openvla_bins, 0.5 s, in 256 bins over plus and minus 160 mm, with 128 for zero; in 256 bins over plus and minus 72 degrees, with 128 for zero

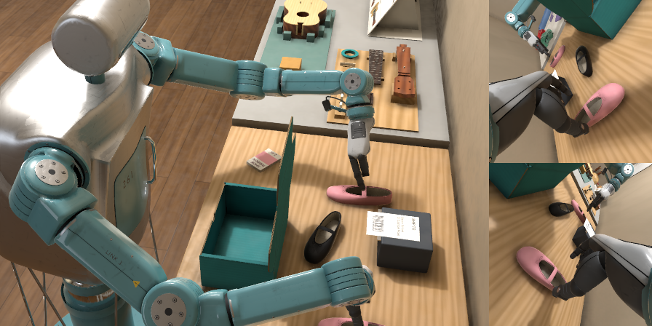R 226 281 1155, 28 79 54, 24 -61 76, 49, tips 15 3 124, 15 90 125, 6 44 74. L 289 27 1476, 28 79 55, 19 -61 77, 49, tips 15 -3 124, 15 -90 125, 6 -44 74. Base. Camera 1801, 0 -78 -62

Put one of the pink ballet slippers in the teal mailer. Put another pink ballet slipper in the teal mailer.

131 144 140 128 128 128 115 128 132 128 128 125 128 128 128 128 130 143 141 128 127 127 120 128 126 128 128 130 128 128 128 128 128 128 128
